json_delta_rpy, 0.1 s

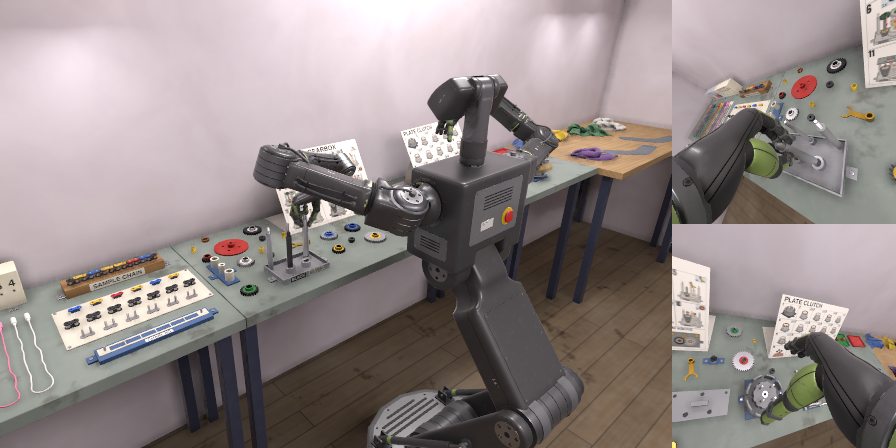R 457 -431 323, 9 15 -98, 86 -51 0, 96, tips 15 -12 123, 21 106 124, 4 106 125, -13 107 122, -28 104 102. L 436 228 160, 3 5 -100, -76 -64 -6, 8, tips 16 -37 123, 23 -61 125, 6 -58 125, -10 -43 56, -22 -42 51. Base. Camera -664 983 769, 71 -57 -42, -62 -78 -1

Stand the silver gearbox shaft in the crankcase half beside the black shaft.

{"left": {"position": {"x": -0.1, "y": 0.9, "z": -5.7}, "grip": 0.00}}
